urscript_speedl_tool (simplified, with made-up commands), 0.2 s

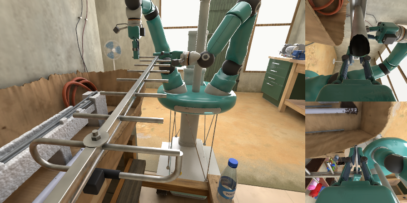R -82 56 767, 0 100 6, 14 -6 99, 6. L 19 64 751, -92 -2 39, -1 -100 -5, 18. Camera 1117, 0 37 93, 100 1 0

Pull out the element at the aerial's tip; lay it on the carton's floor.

right: speedl(in_tool([0.094, -0.002, 0.001, 0.00, 0.00, 0.00]), a=5)
right: rq_move(255)
left: speedl(in_tool([0.000, 0.000, 0.000, 0.00, 0.00, 0.00]), a=5)
left: rq_move(254)
